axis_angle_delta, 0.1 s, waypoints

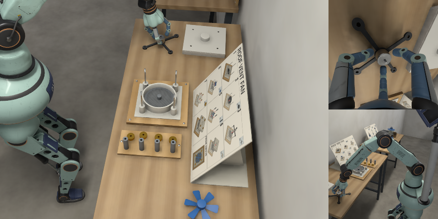R 579 146 30, 28 -5 -96, 70 -67 23, 50, tips 0 -33 147, 29 16 147, -29 17 147. Base. Camera 302 -1131 1071, 15 62 -77, 98 -22 1

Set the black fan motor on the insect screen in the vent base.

position: 0.0 0.0 -0.1; rotation: 0.48 -0.88 0.03 0.2; gripper: 5.1; thumb: 0.0 0.0 0.0; index: 0.0 0.0 0.0; middle: 0.0 0.0 0.0
